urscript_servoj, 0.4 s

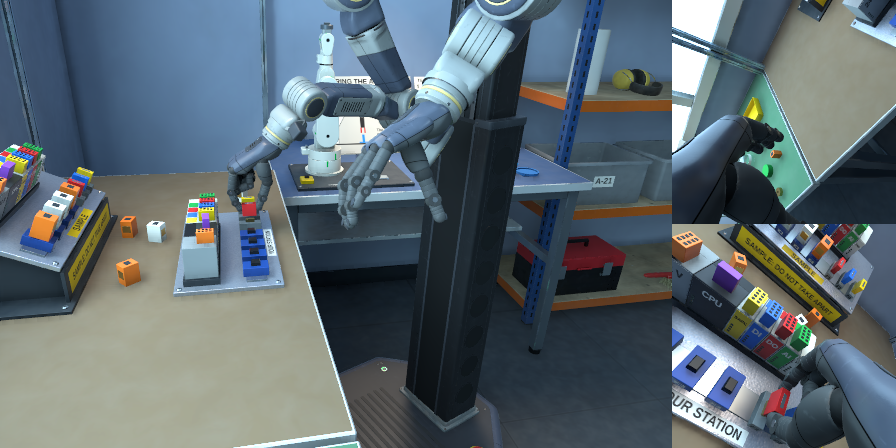R joints 16 -26 -30 120 -34 -66 35, 339 -161 866, 0 -1 -100, 93 -37 0, 11, tips 15 30 124, 15 66 125, 7 45 62, -10 42 56, -22 42 51. L joints -81 30 116 142 0 -93 -77, 341 280 1003, 15 36 -92, -92 38 0, 96, tips 15 12 123, 21 -106 124, 4 -106 125, -13 -107 122, -28 -104 102. Torso joints 658. Base. Camera 727 716 1244, -52 -75 -40, -83 56 3
servoj([0.2780, -0.4545, -0.5312, 2.0954, -0.5905, -1.1485, 0.6125]) # right
rq_move(227) # right
set_thumb([0.015, 0.030, 0.124]) # right
set_index([0.015, 0.066, 0.125]) # right
set_middle([0.007, 0.045, 0.062]) # right
set_ring([-0.010, 0.042, 0.056]) # right
set_little([-0.022, 0.042, 0.051]) # right
servoj([-1.4111, 0.5234, 2.0224, 2.4702, 0.0058, -1.6220, -1.3452]) # left
rq_move(0) # left
set_thumb([0.015, 0.012, 0.123]) # left
set_index([0.021, -0.106, 0.124]) # left
set_middle([0.004, -0.106, 0.125]) # left
set_ring([-0.013, -0.107, 0.122]) # left
set_little([-0.028, -0.104, 0.102]) # left
set_torso([0.658])
set_base([0.000, 0.000, 0.0000])

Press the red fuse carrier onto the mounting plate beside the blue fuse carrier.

servoj([0.2778, -0.4706, -0.5057, 2.0449, -0.5912, -1.0819, 0.6351]) # right
rq_move(255) # right
set_thumb([0.019, 0.064, 0.109]) # right
set_index([0.021, 0.033, 0.110]) # right
set_ring([-0.011, 0.043, 0.056]) # right
servoj([-1.4108, 0.5229, 2.0183, 2.4687, 0.0027, -1.6213, -1.3427]) # left
set_base([0.000, 0.000, 0.0002])
